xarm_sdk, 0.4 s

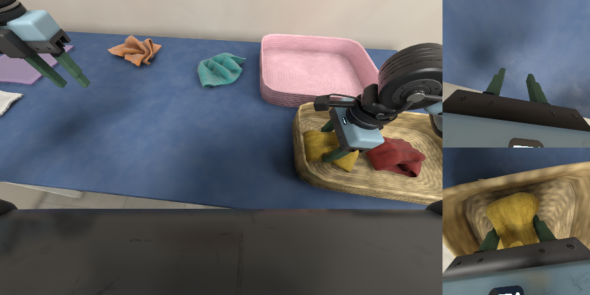R 410 -282 28, 0 0 -100, 100 -9 0, 64. L 517 353 151, 0 -1 -100, 1 -100 1, 46. Base. Head 0 61. Camera 213 0 378, 48 0 -88, 0 -100 0
right.set_servo_cartesian([409.8, -281.7, 28.3, 179.8, -0.3, 84.6])
right.set_gripper_position(493)
left.set_servo_cartesian([517.1, 353.0, 151.2, 179.7, 0.0, 0.6])
left.set_gripper_position(354)
base.move(0.0, 0.0, 0.0)
head.move(0.1, 61.1)

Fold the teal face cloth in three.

right.set_servo_cartesian([410.2, -281.8, 32.2, 179.8, -0.3, 84.6])
right.set_gripper_position(808)
base.move(0.0, 0.1, 0.0)
